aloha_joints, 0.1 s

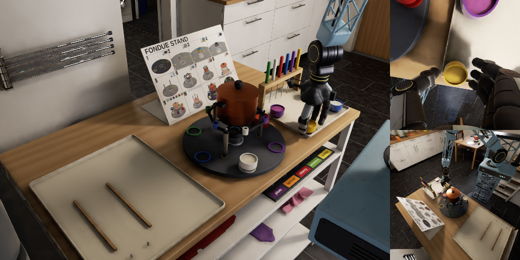R joints 50 45 4 118 -15 16 53, 448 -410 40, 0 -3 -100, 9 -100 3, 73, tips 0 -49 176, 30 47 178, 0 47 178, -30 47 178. Torso joints 645. Camera 71 637 727, 55 -61 -57, -74 -67 0
[0.868, 0.790, 0.076, 2.064, -0.259, 0.275, 0.916, 0.48, 0.000, -0.049, 0.176, 0.030, 0.047, 0.178, 0.000, 0.047, 0.178, -0.030, 0.047, 0.178, 0.645]

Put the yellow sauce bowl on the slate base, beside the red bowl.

[0.868, 0.789, 0.075, 2.064, -0.259, 0.275, 0.917, 0.37, 0.000, -0.039, 0.176, 0.030, 0.037, 0.178, 0.000, 0.037, 0.178, -0.030, 0.037, 0.178, 0.645]
